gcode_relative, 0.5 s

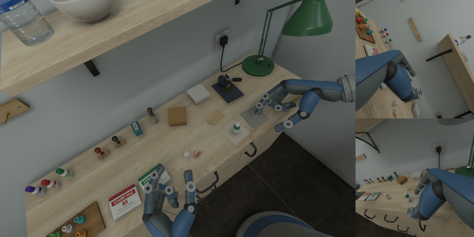R 571 -162 914, 2 76 -64, 100 -2 1, 41, tips 27 29 198, 27 122 200, 11 70 120, -19 65 106. L 585 260 979, 70 -70 18, -71 -71 0, 36, tips 26 -32 198, 27 -118 200, 11 -70 120, -19 -65 107. Camera 432 257 1485, 52 -20 -83, -54 -83 -14

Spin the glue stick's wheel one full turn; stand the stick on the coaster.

T1 G91 G1 X-8.3 Y-1.6 Z7.3 A0.0 B0.0 C0.0 S40.7
T2 G91 G1 X0.5 Y-0.6 Z-0.1 A0.0 B0.0 C0.0 S36.5
